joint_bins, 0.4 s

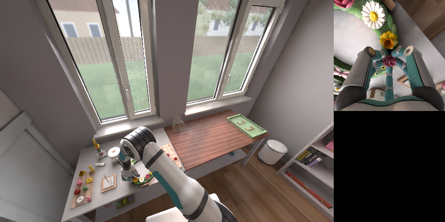R joints -36 58 93 0 29 -46, 503 326 41, 0 0 -100, 14 99 0, 26, tips 0 -20 146, 21 -7 145, 13 17 146, -12 17 145, -19 -6 145. Torso joints 702. Camera 22 162 965, 79 -21 -57, -26 -96 0

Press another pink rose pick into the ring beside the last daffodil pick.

128 120 133 128 131 127 46 128 112 137 147 122 139 142 146 140 117 144 139 109 122 140 128
